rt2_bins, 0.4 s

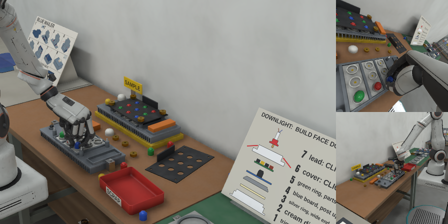R 428 97 62, 0 0 -100, 56 -83 0, 18, tips 21 45 177, 33 84 178, 8 85 177, -15 61 80, -31 59 72. Base. Camera -460 -1275 909, 64 65 -41, 72 -69 1

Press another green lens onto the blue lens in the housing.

0 143 116 153 127 128 137 206 128 125 128 128 133 128 128 131 128 128 127 131 128 127 131 128 128 128
